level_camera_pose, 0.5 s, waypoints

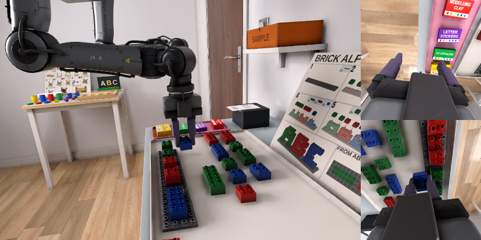R -5 226 571, 0 100 0, -99 0 -16, 30. L -6 182 961, 0 100 0, 0 0 -100, 94. Base. Camera 1062, -2 28 96, 100 7 0
R499556393500600500401500484030 L498545490500600500500500400094 B500500500

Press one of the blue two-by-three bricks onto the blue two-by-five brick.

R494553359500600500401500486016
